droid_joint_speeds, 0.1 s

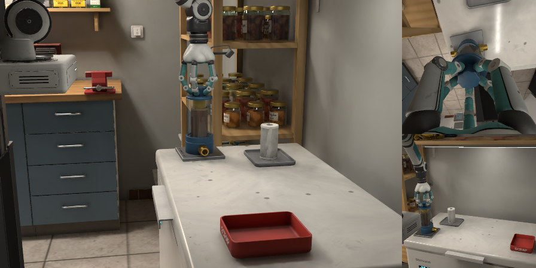R joints -15 27 109 0 44 166, 550 129 216, 0 0 -100, -88 -47 0, 35, tips 0 -27 145, 25 -8 145, 14 20 145, -14 20 145, -25 -8 145. Torso joints 818. Base. Camera 315 -1400 445, 15 96 -23, 99 -16 0

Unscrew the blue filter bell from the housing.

[-0.01, 0.01, 0.03, -0.01, -0.04, -0.44, 0.87, 0.000, 0.000, 0.000, 0.000, 0.000, 0.010, 0.000, 0.000, 0.000, 0.000, 0.000, 0.000, 0.000, 0.000, 0.000, -0.001, 0.000, 0.000, 0.00]
